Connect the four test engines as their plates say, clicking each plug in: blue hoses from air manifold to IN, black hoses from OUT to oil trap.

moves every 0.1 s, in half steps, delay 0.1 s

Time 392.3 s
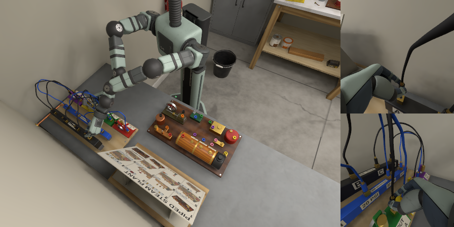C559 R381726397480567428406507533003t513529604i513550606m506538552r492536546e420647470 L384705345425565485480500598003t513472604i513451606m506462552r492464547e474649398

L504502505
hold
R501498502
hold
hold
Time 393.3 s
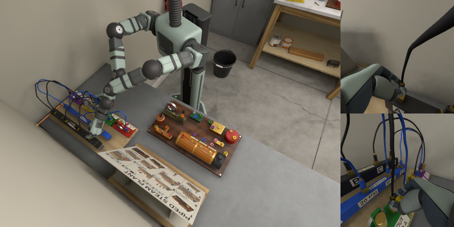C559 R381729397480568429406507533003t513529604i513550606m506538552r492536546e420649469 L384708345426565485480500598003t513472604i513451606m506462552r492464547e474650398

Lt502486496i503514495
Rt501513496i503485494 L503504503t502484495i503517494
Rt500516495i503482493 L501504502t502482493i503519492
Rt501518493i504480491 Lt501480492i502522491
R503504500t501522491i504478490 L501504502t502476490i504525488
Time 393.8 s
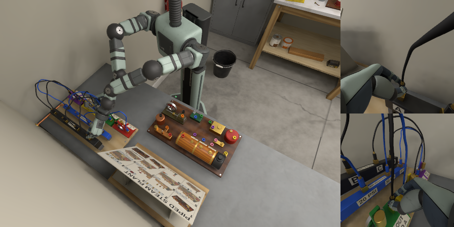C559 R381730397480568429406507533003t514528604i513549606m506538552r492536546e420650469 L384709345425565484480501598003t514471604i514451606m506462552r492464547e474651398

R503508500t502524489i505476488 L501510502t502475489i505526487
R503514500 L501518502
R502518499 L500524503i505525487
R502518499t501523490i505475488 L498524504
R503512500 L498512504
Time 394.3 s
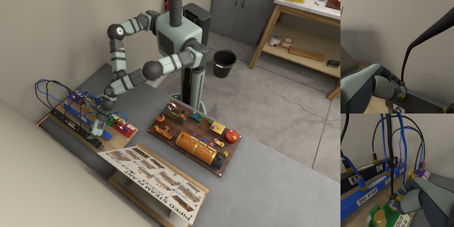C559 R380730397479567429406506533001t515530604i513550606m506538552r492536546e420651468 L384710344425564484480501598002t515471604i513451606m506462552r492464547e473652398

R503502500 L501504504
R503500500 L501502504502500499500t499476489
hold
hold
R501500502t500518493i504480492 L503500503t500481493i504520492
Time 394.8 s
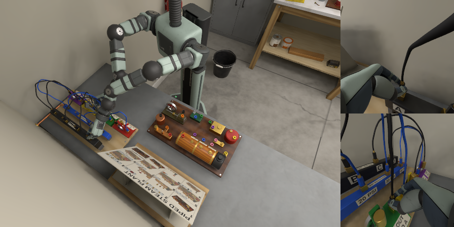C559 R380731397480568429406507533002t514530604i513550606m506538552r492536546e420651469 L384710344425564484479501598002t515471604i513451606m506462552r492464547e473652398

R501498502498498501500t500506498i501493498 L501498502t500494498i501507498
R501490502494498508500t500499500i500501500 L501488502t501500500i500499500
R504482502489498518500 L501480502t500501500
R503478500 L501474502
R503480503497500505500t501500500i500500499 L504478502t501500500i500500499
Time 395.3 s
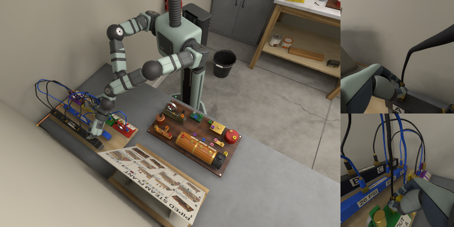C559 R380729397477564426405502532005t514528604i513552606m506538552r492536546e421651468 L384708344426565484480500598005t514473605i513449606m506462552r492464547e474651398

Rt500497500i499503500m500500501r500500501 L503488503t500502500i499496500m500500501r500501501
Rt499495500i499505500m500499504r500499504 Lt499505500i499494500m500503503r500501504
Ri500504500 Lt498504500m500501505r500502505
Rm499499506r500499504 Lm500501507r500502505
Rm499500504r500499505 Lt499500500r500501504
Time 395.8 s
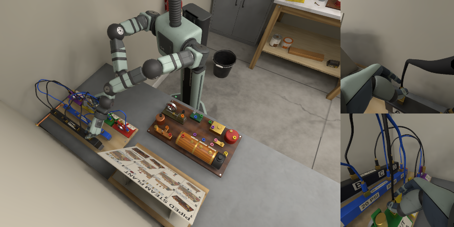C559 R380727397475562426405500532009t514524604i512555606m506537556r492535549e421650468 L384706344426565484480500598010t514477605i512445606m506464555r492465550e474649399

Rm500501503 Lm499500502r500500504
Rm500501503r500499503 Lm499500502
Rm500500503 L503498503
Rm500500502r500500501 L503498503m500500502
Rr500500501 Lm500500502
hold
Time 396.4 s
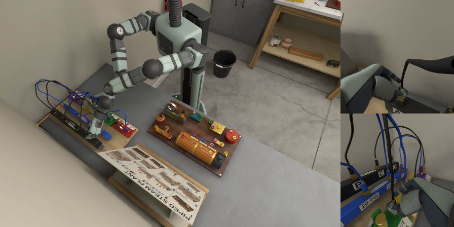C559 R380727397475562426405500532011t513523604i513556605m505537562r492534555e421650468 L384706344426565484480500598011t513477605i512444606m505464562r492466556e474649399

hold
R503498503t499502501i500496500 Lt500496500i501505500
Rt499503501i500495500 L504498505t500495500i501507500
R503498503t499504500i500494500 Lt500495500i501507500
Rt500506500i501494500 Lt500495500i501507500
Rt500506500i501494500 Lt500495500i501507500
Ri501494500 Lt500495500i501507499
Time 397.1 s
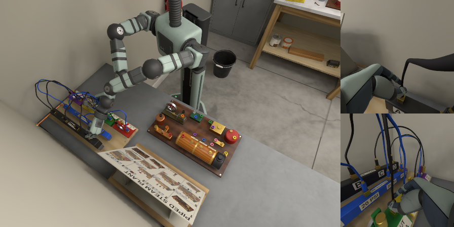C559 R381727397475562426405500532004t512527605i513550606m505537562r492534555e421649468 L384706345426565484480500598002t513471605i513451606m505464562r492466556e474649398

R501502502t500505500i500494500 L500502503t499498500i500503499
R501504502t500502499i500497499 L500508503t500491497i501511496m500500499r500500499
R503510500t501511497i502489496m500500499r500500499 L501514504t501484494i503517493m500500497r500500497
R503514500500500500500t501519494i503482493m500500497r500500497 L503520503t501479491i504522490
R501518502t502524491i504479490 L501528502m500500497
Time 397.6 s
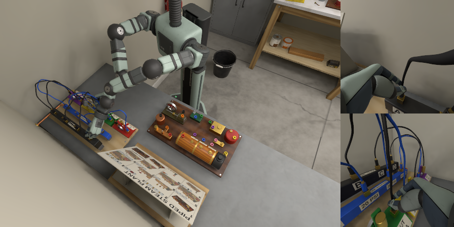C559 R381727397475562425405500532000t513529605i514544606m505537562r492534555e421650468 L384706345425564484479501598000t513470605i514455606m505464561r492466554e474650399

R500522500t501523491m500500497 L498534501m500500497r500500498
R499522498m500500497r500500498 Lt501480492r500500498
Rr500500498 L498530501m500500497r500500498
Rm500500497r500500498
R502520499 Lm500500497r500500498
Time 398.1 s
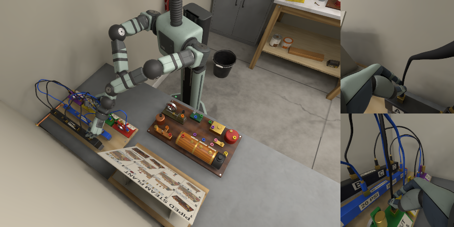C559 R381728397474560425405500532000t514532605i514545606m505537557r492534551e421652467 L384707345424563483479501598000t514470605i515456606m505464557r492466551e473652399

Rm500500498r500500498
Rm500500498 L500530503
R502520499 L501538504m500499499r500499498
R502522496m500501498r500501498 L502548506
L502550506
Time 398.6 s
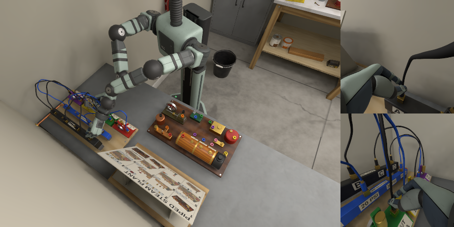C559 R380728397474560425405500532000t515532605i514545606m506537554r492534549e421652467 L384707344424563483479501598000t516469605i515455606m505463554r492466549e473652398

L501544504
L500546506m500499499r500499499
R503522497i504478490r500501499 L500544506
R506528500 L497536503
R510534505 L494526500
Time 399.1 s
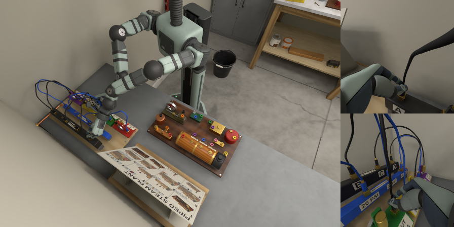C559 R380728396474560424405499532000t515532605i514545606m506538553r492535547e421653467 L385709345423562482479502598000t518469605i515456606m505462553r492464547e473653398

R509534508 L493518498
R509534508 L492510497
R510532505 L493508495
R510526502
R508520501 L499508498
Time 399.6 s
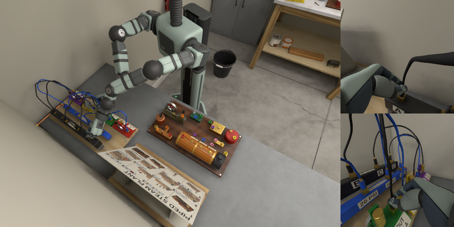C559 R381729398474560424405499532000t516532605i514546606m506538553r492536547e421653467 L384708344425564484480501598000t517470605i514456606m505462552r492464547e473653399

R507512499 L500506500
R503506497 L501504502
R500502497 L504502505
R502500499
hold
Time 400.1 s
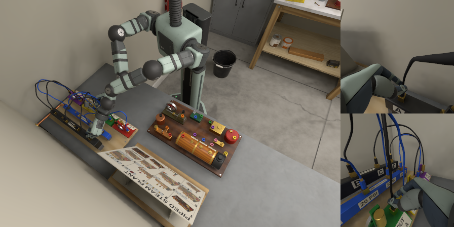C559 R381729397475561425405500532000t516532605i513546606m506538553r492536547e421652468 L384708344425565484480501598000t516470605i514456606m505462552r492464547e474651398

hold
Rt499518493i504480492m500500501r500500501 Lt498482493i503517492m500501501r500500501
Rt498507497i502492497m500499504r500499504 Lt498493497i501505497m500501504r500501504
Rt497494499i500506499m500498508r500499506 Lt497505499i499492499m500501507r500502506
Rt497490499i499511499m500500507r500499506 Lt497509500i499487500r500501505
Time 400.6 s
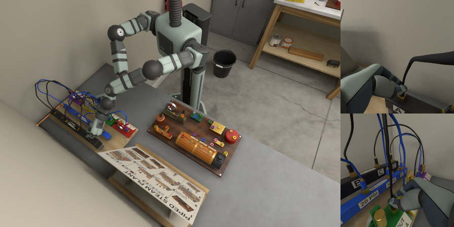C559 R381729397475562425405500532000t516531605i513546606m506538554r492535548e421651468 L384708345425565484480501598000t516470605i514455606m505463554r492464548e474650398

Rt497488499i499512498m500500505r500499505 Lt496510500i498487500m500500503r500501505
Rt499492500 Li499491500m500500502
Rt499497500i499503500 Lt499503500i500497500m500500502
Rm500500501r500500501
R501498504i500499501 L503496503t500499500i500501500m500500502
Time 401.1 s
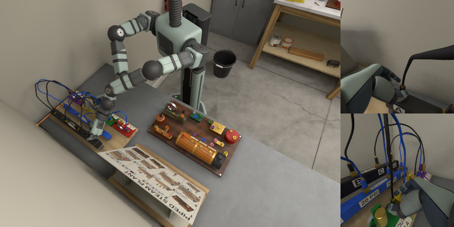C559 R381729397475562425405500532015t513520604i513559605m506537561r492534555e421651468 L385709344426565484480500598015t512480604i513441605m505463560r492466555e474651398

R502496506 L505496503
R505490509 L511490507
R510484515 L518482511
R517476523 L524470516
R519468528 L530460519499500498500
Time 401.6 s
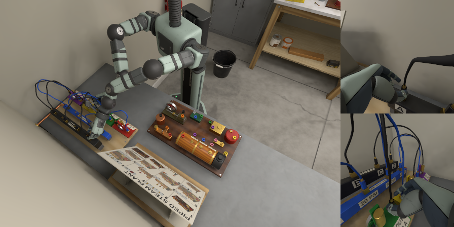C559 R382728398475562426405500532014t512520604i513558606m506537562r492534556e421649468 L386707345426565484480500598014t512479604i513442605m505463562r492466555e476648397

R519468531 L532448522
R518470530 L535434525499502498500
R514472525 L536422524499502496500
R511474525 L538412523499502496500
R510478523 L538408526499504496500
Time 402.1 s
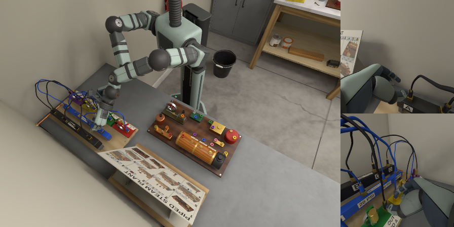C559 R387720405475562425405500532014t512520604i513558606m506537562r492534556e421641472 L395692351427566484480502598014t512479604i513442605m505463562r492466555e484633397

R510478523 L539412527499504496500
R510478523 L544426533498502494500e543456510
R510478523 L550448546498502494500
R508478522 L557472557498504494500
R508478522 L563492567498504494500
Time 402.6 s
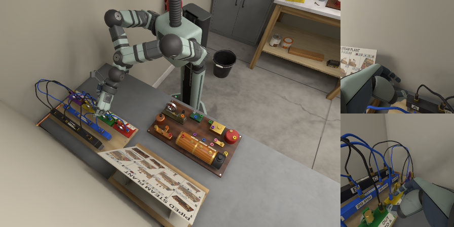C559 R389714411475562425405500532014t512520604i513558606m506537562r492534556e421635476 L407672359429569485483504598014t512479604i513442605m505463562r492466555e498618400

R508478525 L567504572496504493500
R509478526 L568510573498504491500
R510478533 L567514566498504491500
R513480546 L568518555497506490500
R520480560e510468523 L568524539495508485500
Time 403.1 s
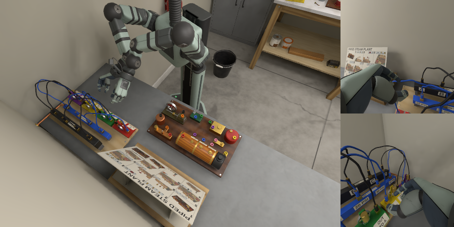C559 R391708418475562425405500532014t512520604i513558606m506537562r492534556e421629481 L425673377433573486487508599014t512479604i513442605m505463562r492466555e509610404

R523480575e521458524 L566528525494508481500
R522482581e529456522 L561528513494510481500
R521486577e537460516 L553524507496510483500
R518490561e530472511 L541518505495508485500
R511494541 L527514501497504490500
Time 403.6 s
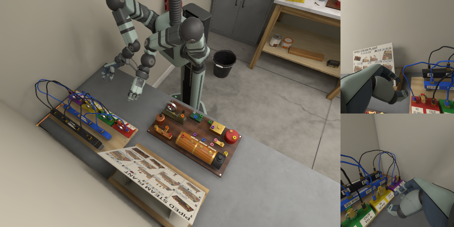C559 R397703436475562425405500531014t512520604i513558606m506537562r492534556e428618487 L442680383443581487497514599014t512479604i513442605m505463562r492466555e517608404

R504496523 L514508501498502494500
R501498510
hold
hold
hold
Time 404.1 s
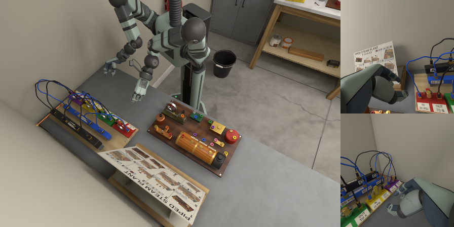C559 R398703442475562426405500532014t512520604i513558606m506537562r492534556e430616488 L445683382447584487500516599014t512479604i513442605m505463562r492466555e518608404

R496504493500502500500
R489510481500506500500
R479520463500512500500
R471530448500516500500
R463536432498520501500
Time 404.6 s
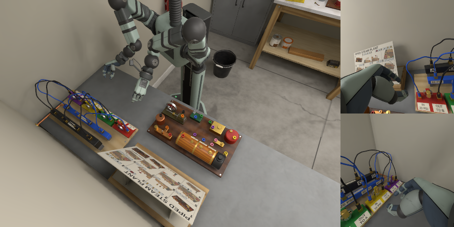C559 R395705438472562427407500536014t512521604i513558606m506537562r492534556e430619484 L445683383447584487500516599014t512479604i513442605m505463562r492466555e518607404

R458540423498524501500
R456542421500524500500
R458540423500522500500
R463536432498520501500
R469530442498518501500
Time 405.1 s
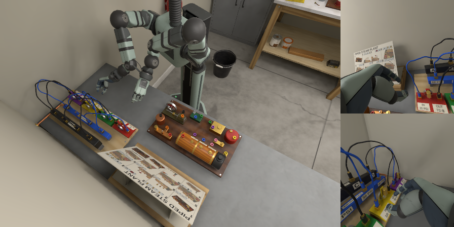C559 R383716417457562434416500554014t512521604i513558606m506537562r492534556e430636469 L445683382447584487500516599014t512479604i513442605m505463562r492466555e518607404

R476518460498514501500e503558473
R486510478500510500500e495540488
R493504492
hold
hold
